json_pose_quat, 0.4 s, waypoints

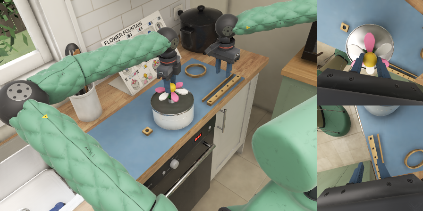R 659 -235 165, 0 0 -100, 94 34 0, 39. L 677 7 174, 0 -1 -100, 59 -81 0, 36. Camera -57 337 799, 70 -26 -67, -42 -90 -10
{"right": {"position": [0.659, -0.235, 0.165], "rotation": [0.000, 0.574, 0.819, 0.000], "gripper": 0.039}, "left": {"position": [0.677, 0.007, 0.174], "rotation": [0.003, 0.951, 0.309, -0.003], "gripper": 0.036}}

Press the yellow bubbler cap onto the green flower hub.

{"right": {"position": [0.659, -0.234, 0.165], "rotation": [0.001, 0.574, 0.819, 0.000]}, "left": {"position": [0.676, 0.007, 0.173], "rotation": [-0.002, 0.951, 0.309, -0.002], "gripper": 0.050}}
